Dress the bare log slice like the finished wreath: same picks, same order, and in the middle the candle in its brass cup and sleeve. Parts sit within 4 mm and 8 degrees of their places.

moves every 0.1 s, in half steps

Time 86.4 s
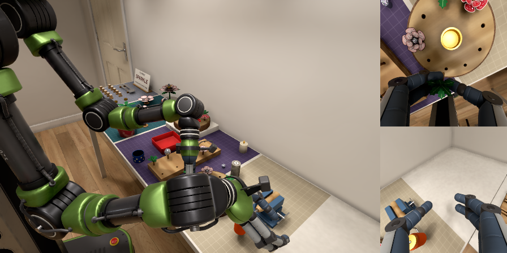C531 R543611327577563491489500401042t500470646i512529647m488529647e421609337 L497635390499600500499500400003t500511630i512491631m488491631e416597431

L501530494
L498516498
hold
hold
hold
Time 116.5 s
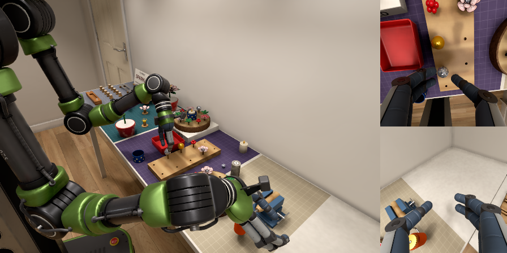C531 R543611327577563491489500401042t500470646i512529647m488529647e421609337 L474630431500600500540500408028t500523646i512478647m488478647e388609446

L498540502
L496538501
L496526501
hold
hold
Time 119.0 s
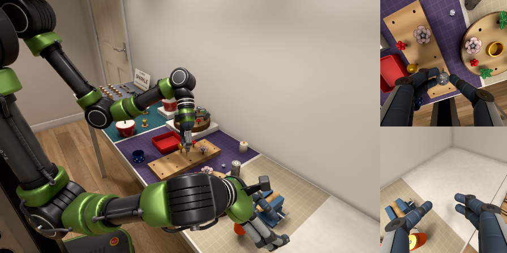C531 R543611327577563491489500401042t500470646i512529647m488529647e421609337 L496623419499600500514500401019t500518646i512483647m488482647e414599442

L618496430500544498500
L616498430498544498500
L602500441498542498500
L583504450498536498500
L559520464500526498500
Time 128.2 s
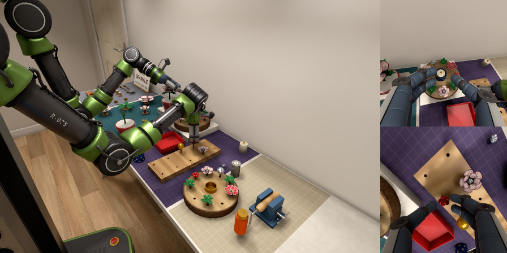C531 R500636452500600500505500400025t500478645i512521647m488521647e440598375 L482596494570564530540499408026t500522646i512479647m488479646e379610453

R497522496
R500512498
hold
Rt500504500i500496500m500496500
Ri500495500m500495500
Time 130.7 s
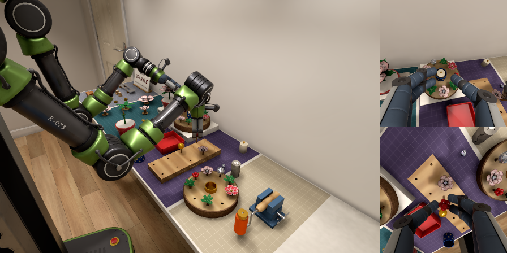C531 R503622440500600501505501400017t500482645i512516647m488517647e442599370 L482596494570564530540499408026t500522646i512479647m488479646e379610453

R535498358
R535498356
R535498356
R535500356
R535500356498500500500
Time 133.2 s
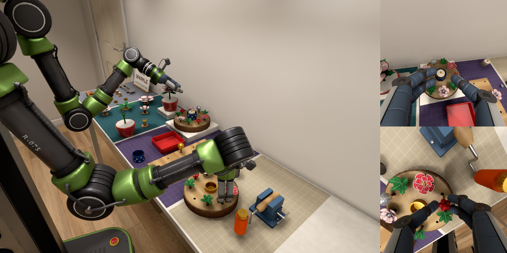C531 R522634372500600500505500400017t500482645i512516647m488517647e440604345 L483596494570564530540500408026t500522646i512479647m488479646e379610453

R507498507
hold
hold
hold
hold
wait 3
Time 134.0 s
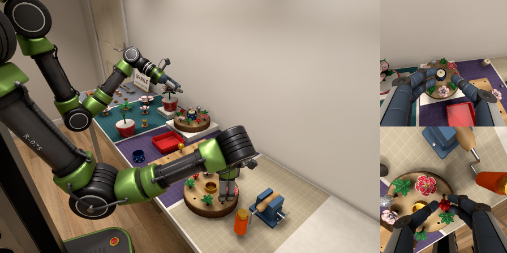C531 R523634373500600500505500400017t500482645i512516647m488517647e441604346 L483596494570564530540500408026t500522646i512479647m488479646e379610453

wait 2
R498500500498496498500
R498502502496492499500
R498504502494492499500
R498508502496494499500
R498514500
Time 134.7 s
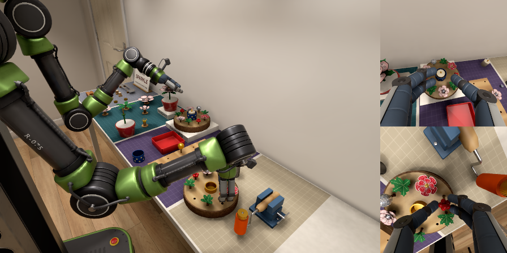C531 R523635373501600497509497400017t500482645i512516647m488517647e442604346 L483596494570564530540500408026t500522646i512479647m488479646e379610453

R498520500
R498524500500498500500
R498526500
hold
R498510498
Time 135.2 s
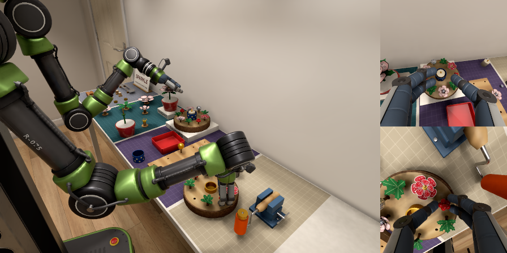C531 R523639373500600497509497400017t500482645i512516647m488517647e441604346 L483596494570564530540500408026t500522646i512479647m488479646e379610453

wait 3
Rt500504499i500497499m500497499
Rt500501500i500499500m500499500
Rt500499500i500501500m500501500
Rt500498500i500502500m500502500
Rt500497500i500504500m500504500
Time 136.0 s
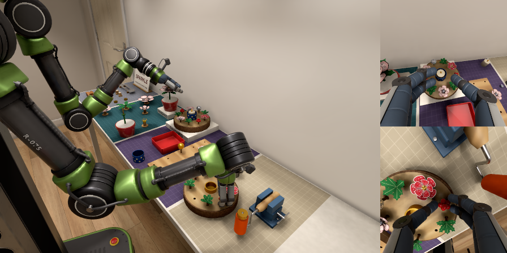C531 R523640373501600497510497400020t500481646i512517647m488518647e441604346 L483596494570564530540500408026t500522646i512479647m488479646e379610453

Ri500503500m500503500
Ri500503500
hold
R498496500
R498480500m500499500
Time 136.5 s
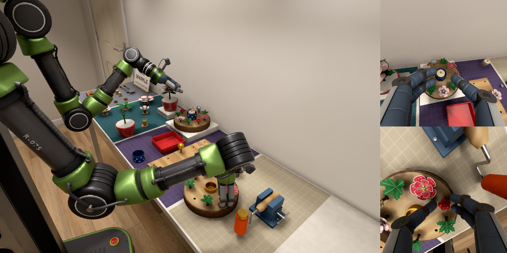C531 R523640373501600497510497400025t500479646i512521647m488521647e441604346 L483596494570564530540500408026t500522646i512479647m488479646e379610453

R499462504
R497444517500504500500
R492436536500508500500t500496500i500503500m500503500
R486450565500518500500t500490500i500510500m500510500
R481468592502528500500
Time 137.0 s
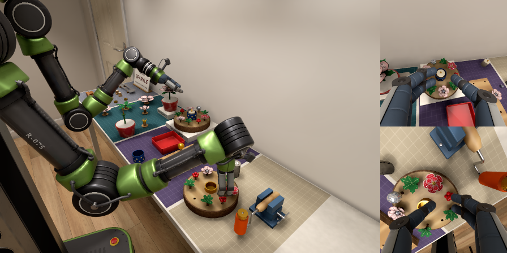C531 R522630377501600497506497400032t500475646i512524647m488524647e442603348 L483596494570564530540500408026t500522646i512479647m488479646e379610453

R477484615502536500500
R475494628502540500500
R474496634502542500500
R474498636504542499500
R472498638504540499500
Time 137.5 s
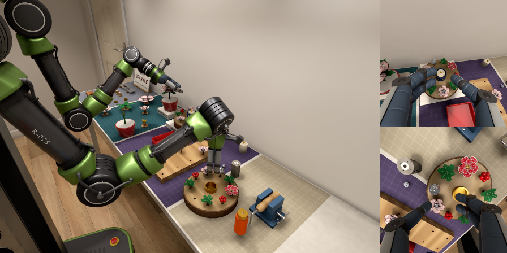C531 R518629399500600497482497402044t500469646i512531647m488530647e439604355 L483596494570564530540500408026t500522646i512479647m488479646e379610453

R472498638504540497500
R472498638504540497500
R474500634504540497500
R476504622504538497500
R478510603502532500500
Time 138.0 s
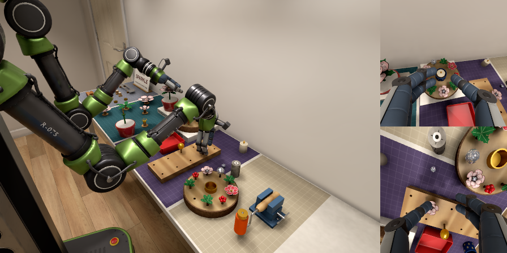C531 R513629427500600499456499410044t500469646i512531647m488530647e438602365 L482596494570564530540500408026t500522646i512479647m488479646e379610453

R485520571502522500500
R491530542
R495526519
hold
hold
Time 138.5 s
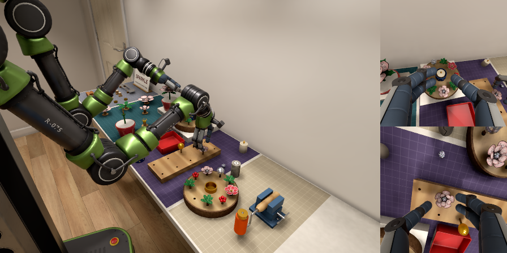C531 R511633439500600500445500416045t500469646i512531647m488530647e438601369 L482596494570564530540499408026t500522646i512479647m488479646e379610453

hold
hold
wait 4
R497508496
R495518497
R495526497
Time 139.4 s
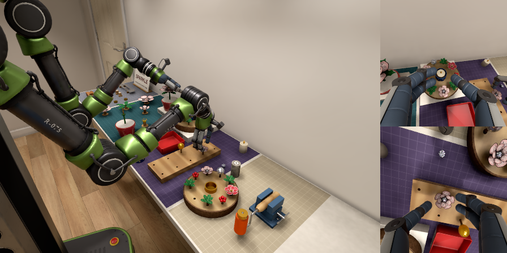C531 R510635439500600500445500416045t500469646i512531647m488530647e438601369 L482596494570564530540499408026t500522646i512479647m488479646e379610453

R498526498
R498520498
hold
hold
Rt500505500i500495500m500495500
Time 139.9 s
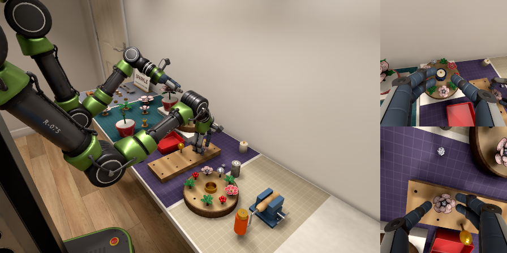C531 R510639439500600500445500416045t500469646i512531647m488530647e437601368 L482596494570564530540499408026t500522646i512479647m488479646e379610453

Rt500506500i500494500m500494500
Rt500506500i500494500m500494500
Rt500501500i500494500m500498500
Rt500504499i500497499m500497499
hold
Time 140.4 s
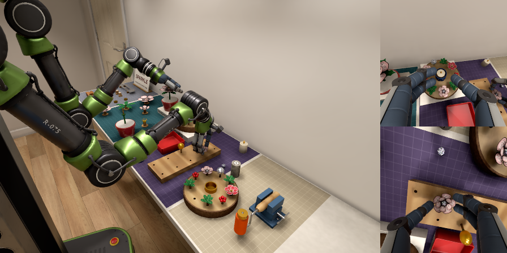C531 R510639439500600500445500416036t500472646i512526647m488526647e437601368 L482596494570564530540499408026t500522646i512479647m488479646e379610453

Rt500505498
hold
Rt500504499
hold
hold
R500478498
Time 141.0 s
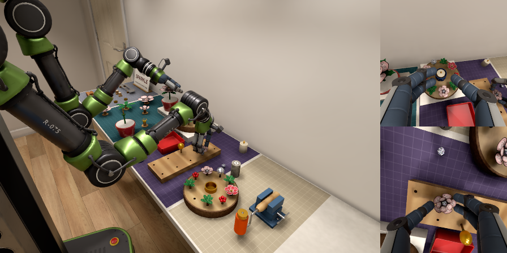C531 R510639439500600500445500416036t500474645i512527647m488526647e437601368 L482596494570564530540499408026t500522646i512479647m488479646e379610453

R500458498
R500434498
R497422494
R494420479
R491428459
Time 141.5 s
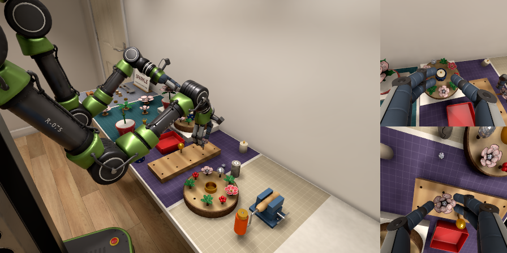C531 R510629438500600500445500416036t500474645i512527647m488526647e439600369 L482596494570564530540499408026t500522646i512479647m488479646e379610453

R485450423
R478472394
R473486371
R473494359
R470498355
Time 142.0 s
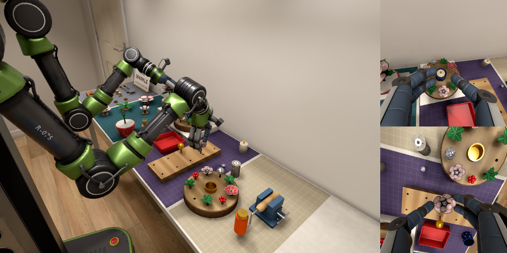C531 R507621418500600500445501416036t500474645i512527647m488526647e433605360 L482596494570564530540499408026t500522646i512479647m488479646e379610453

R470500355
R470500355
R472500357
R475504370
R478514390
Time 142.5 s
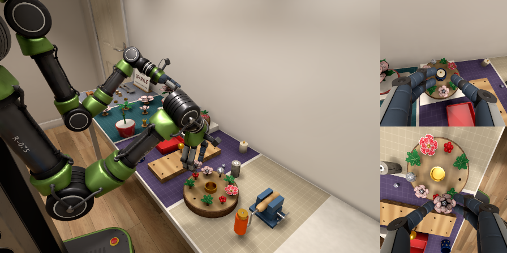C531 R501621390500600501445501416036t500474645i512527647m488526647e422609348 L482596494570564530540499408026t500522646i512479647m488479646e379610453

R483532420
R487548443
R491556467
R495552485
R497538494
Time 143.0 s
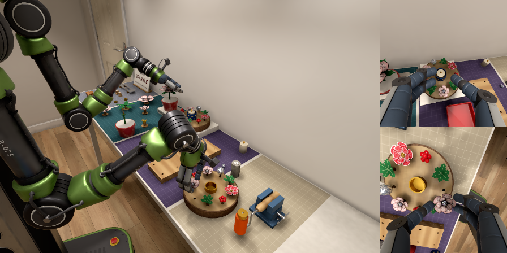C531 R499630379500600500445500416036t500474645i512527647m488526647e414610344 L483596494570564530540500408026t500522646i512479647m488479646e379610453

hold
hold
hold
hold
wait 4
R502500498498500502500
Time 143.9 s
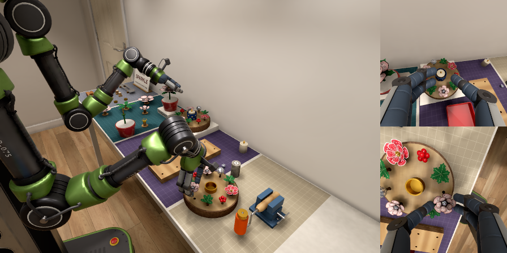C531 R499632379500600500445500416036t500474645i512527647m488526647e413610343 L483596494570564530540500408026t500522646i512479647m488479646e379610453

R505500495
R507502495497500505500
R509502494497500505500
R506506497
R504510497
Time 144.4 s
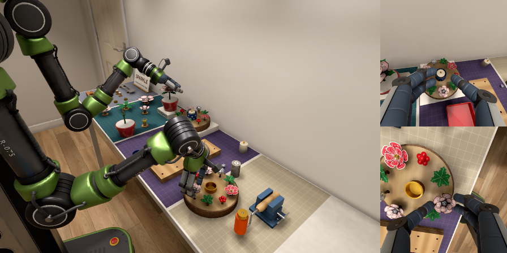C531 R501633378497600498445497416036t500474645i512527647m488526647e415610344 L483596494570564530540500408026t500522646i512479647m488479646e379610453

R500518498
R498522500
R498526500
R498526500
R498520498
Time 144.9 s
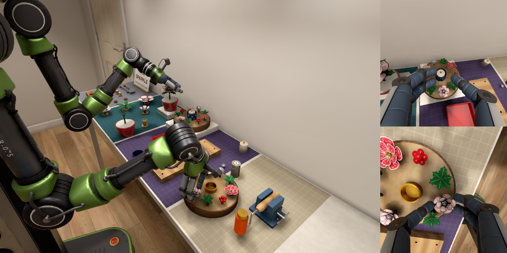C531 R501638378497600498445496416036t500474645i512527647m488526647e414610344 L482596494570564530540500408026t500522646i512479647m488479646e379610453

hold
hold
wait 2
Rt500502500
Rt500501500i500499500m500499500
Rt500499500i500501500m500501500
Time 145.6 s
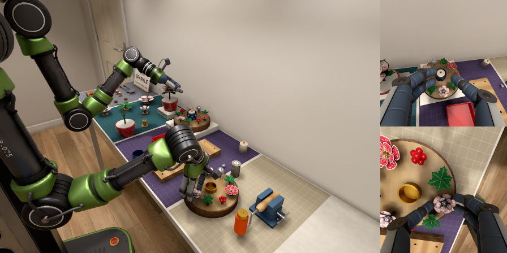C531 R501639378497600498445497416036t500473646i512527647m488526647e414610343 L483596494570564530540500408026t500522646i512479647m488479646e379610453

Rt500498500i500503500m500503500
Rt500497500i500503500m500503500
hold
hold
hold
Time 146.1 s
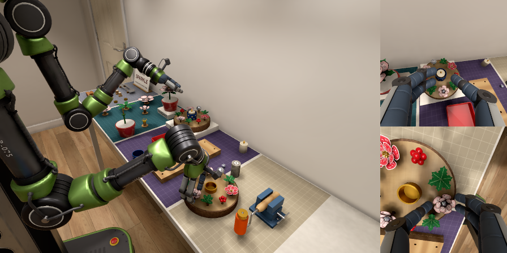C531 R501639378497600498445497416042t500470646i512530647m488529647e414610343 L483596494570564530540500408026t500522646i512479647m488479646e379610453

R498496500
R500478500
R500458502
R506436509500498498500
R513426518499494496500t500501500i500499500m500499500
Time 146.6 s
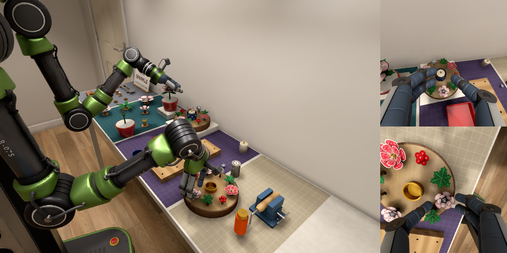C531 R501634378497600498445497416043t500470646i512530647m488529647e416610344 L483596494570564530540500408026t500522646i512479647m488479646e379610453

R524434537500482488500i500498500
R537450553503472481500
R546466567504462477500
R553472576506458473500
R556476582505458471500
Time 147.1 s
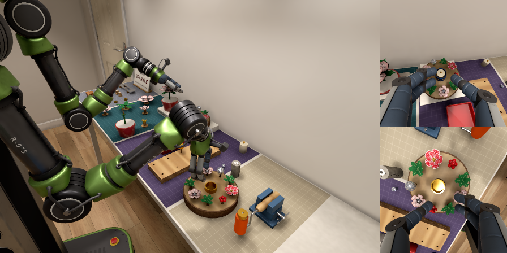C531 R509624388509600500462503408040t500471646i512528647m488528647e424609348 L483596494570564530540500408026t500522646i512479647m488479646e379610453

R558476584505458471500
R558478584505458471500
R558482582505458471500
R556486582505456471500
R558490582505456471500
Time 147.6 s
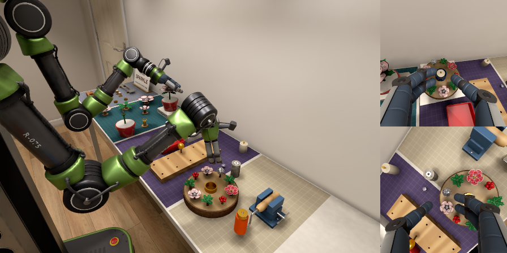C531 R521620405527596508492511401040t500471646i512528647m488528647e432606353 L483596494570564530540500408026t500522646i512479647m488479646e379610453

R558494582506456473500
R558498582506458473500
R558502582505458471500
R558506582505458471500
R558512582505458471500
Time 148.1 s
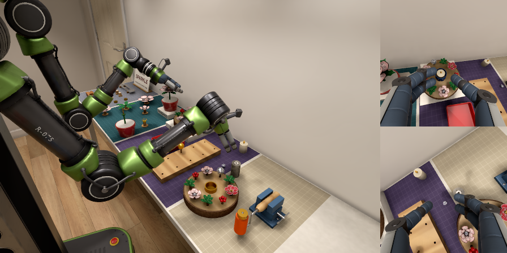C531 R533620422541589521523512403040t500471646i512528647m488528647e441602358 L483596494570564530540500408026t500522646i512479647m488479646e379610453

R558514580505458471500
R558518580505458471500
R560520579505456471500
R560522581505456471500
R558522580503458471500
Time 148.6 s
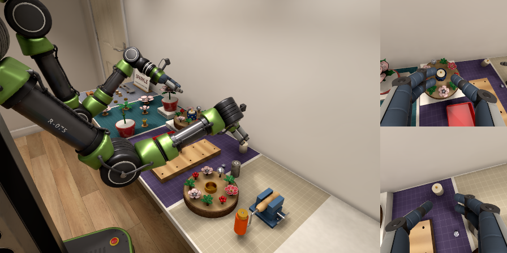C531 R546624439549579537552508415040t500471646i512528647m488528647e451596364 L482596494570564530540500408026t500522646i512479647m488479646e379610453

R553522572504460473500
R545524564504464477500
R532532543503476483500
R518538523
R506530509501494496500
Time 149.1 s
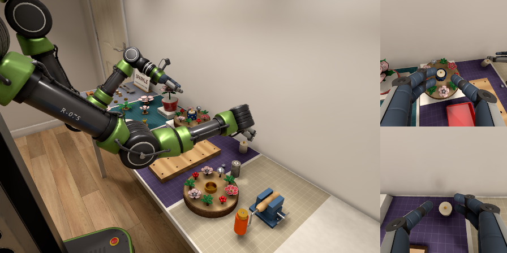C531 R554630451550571549569500428040t500471646i512528647m488528647e462587371 L483596494570564530540499408026t500522646i512479647m488479646e379610453

R500516502
hold
hold
hold
hold
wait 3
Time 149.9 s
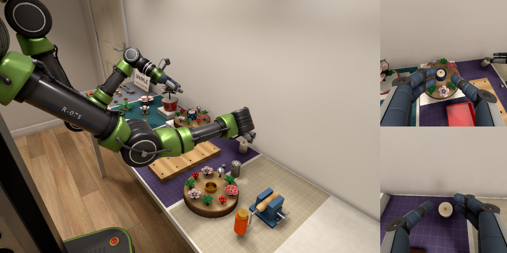C531 R555632452550571550570500429040t500471646i512528647m488528647e462586371 L482596494570564530540499408026t500522646i512479647m488479646e379610453

R497514496
R499530494
R499546494
R499552496
R497548496
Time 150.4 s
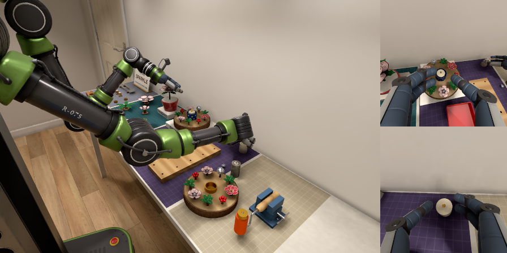C531 R555640451550571550570500429040t500471646i512528647m488528647e463586371 L483596494570564530540499408026t500522646i512479647m488479646e379610453

R498538498
R498524498
hold
hold
Rt500505500i500495500m500495500
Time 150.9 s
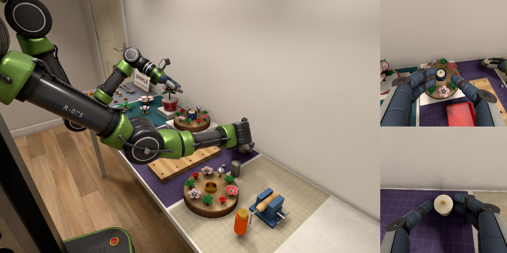C531 R555644451550571550570500429040t500471646i512528647m488528647e464585371 L482596494570564530540499408026t500522646i512479647m488479646e379610453

Ri500494500m500494500
Rt500505500i500494500m500494500
Rt500505500i500494500m500494500
Rt500501500i500494500m500499500
Rt500504499i500497499m500497499
Rt500509497i500494498m500493498
